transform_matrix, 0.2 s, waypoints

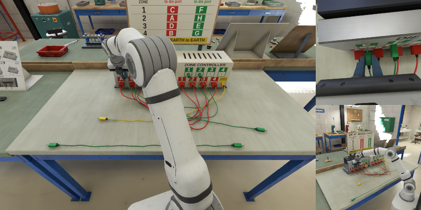R 743 92 119, 41 -14 -90, -31 -95 1, 15. Base. Camera 3 125 550, 70 -22 -68, -30 -95 0
matrix: 0.856 -0.311 0.414 0.743 -0.277 -0.950 -0.142 0.092 0.437 0.007 -0.899 0.119; gripper: 0.015
base: 0.000 0.000 0.000

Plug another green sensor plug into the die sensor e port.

matrix: 0.858 -0.301 0.416 0.756 -0.271 -0.954 -0.130 0.088 0.436 -0.001 -0.900 0.119; gripper: 0.000
